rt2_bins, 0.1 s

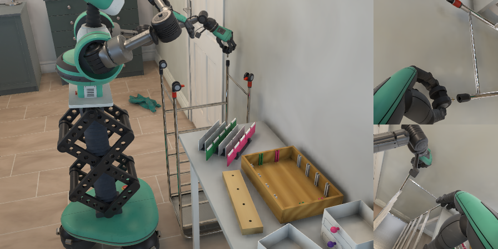R 427 57 395, 0 0 -100, 100 0 0, 96, tips 15 -12 123, 21 106 124, 4 106 125, -13 107 122, -28 104 102. L 724 195 256, 38 33 -86, -63 78 2, 30, tips 15 -21 124, 23 -67 125, 7 -66 125, -10 -43 56, -22 -41 51. Base. Camera 27 -1717 927, 20 85 -49, 97 -25 -3

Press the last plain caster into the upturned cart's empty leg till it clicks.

0 128 128 128 128 128 128 0 128 128 128 128 128 128 128 128 128 128 128 128 128 128 128 129 129 126 128 128 128 213 128 128 128 128 128 128 128 128 128 128 128 128 128 128 128 128 128 128
